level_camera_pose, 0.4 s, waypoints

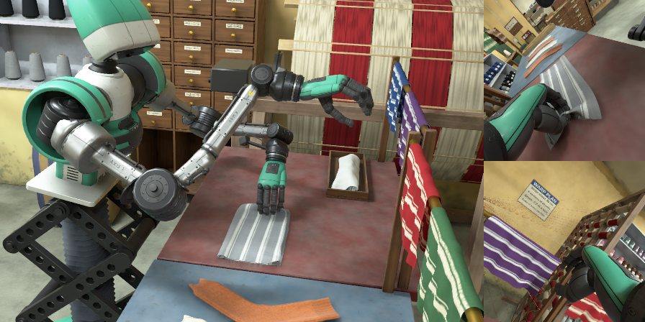R 264 340 1095, 70 70 -13, 69 -71 -14, 32, tips 15 24 124, 21 70 125, 4 70 125, -13 71 122, -27 73 110. L 86 698 1319, -3 100 -8, 21 8 97, 2, tips 16 -42 122, 21 -58 124, 4 -59 124, -13 -56 122, -28 -58 109. Base. Camera 1513, 1 39 92, 100 -3 0
R566585524570570487569429486032t500500500i500500500m500500500r500500500l500500500 L521674580497600492521508597002t500500500i500500500m500500500r500500500l500500500 B500500500

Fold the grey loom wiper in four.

Rr500499500 L521670579497599489521512597000t501493497i500505498m500502499r500501500l501500500
